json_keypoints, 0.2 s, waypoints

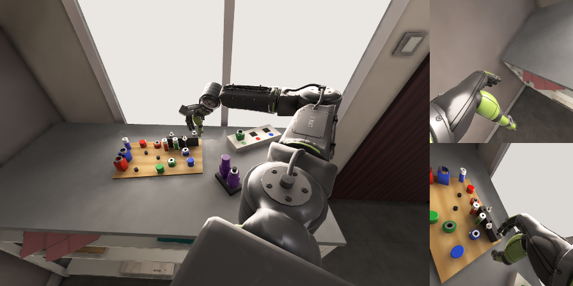R 405 -563 136, 0 0 -100, 91 -42 0, 43, tips 15 17 124, 24 75 125, 6 76 125, -10 40 66, -22 39 60. L 580 111 231, 0 0 -100, -100 0 0, 96, tips 15 12 123, 21 -106 124, 4 -106 125, -13 -107 122, -28 -104 102. Base. Head -63 41. Camera 61 -77 585, 35 -67 -66, -89 -46 0
{"right": {"points": [405.4, -563.2, 256.4, 376.6, -549.8, 136.4, 433.9, -576.2, 136.3], "thumb": [15.1, 17.1, 124.4], "index": [23.5, 74.9, 125.1], "middle": [6.4, 75.6, 125.1], "ring": [-9.8, 40.2, 65.8], "little": [-21.7, 39.4, 59.9]}, "left": {"points": [580.4, 110.6, 351.2, 522.1, 110.8, 231.4, 638.1, 110.9, 231.1], "thumb": [15.0, 12.0, 123.1], "index": [21.1, -105.6, 124.2], "middle": [4.0, -106.2, 125.3], "ring": [-12.6, -106.9, 121.5], "little": [-28.2, -104.4, 102.2]}, "base": [0.0, 0.0, 0.000], "head": [-1.091, 0.720]}

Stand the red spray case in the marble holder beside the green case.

{"right": {"points": [446.6, -519.8, 249.8, 419.1, -509.3, 129.9, 473.4, -529.8, 129.7], "thumb": [15.1, 22.1, 124.4], "index": [23.5, 72.9, 125.1], "middle": [6.4, 72.7, 125.1], "ring": [-9.8, 40.2, 62.8], "little": [-20.7, 39.4, 57.9]}, "left": {"points": [579.9, 110.8, 351.4, 521.8, 110.9, 231.4, 637.8, 111.0, 231.3]}, "head": [-1.090, 0.719]}
